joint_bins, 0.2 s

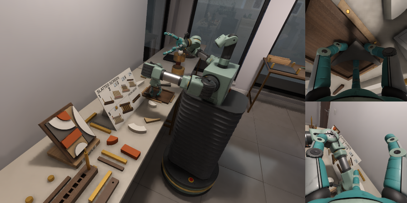R joints 92 29 -53 138 -152 74 -46, 412 63 481, 53 85 -7, 85 -53 -6, 142, tips 0 -82 147, 71 41 147, -71 41 147. L joints 95 17 -111 96 118 -83 7, 482 47 37, -2 0 -100, 8 100 0, 46, tips 0 31 146, 27 -16 146, -27 -16 146. Torso joints 323. Base. Camera -120 1146 827, 40 -72 -57, -83 -54 11

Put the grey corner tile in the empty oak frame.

128 128 128 128 128 128 128 255 128 128 128 128 128 128 128 128 128 126 129 128 127 126 129 127 56 128 128 128 128 128 128 128 128 128 128 128 128 128
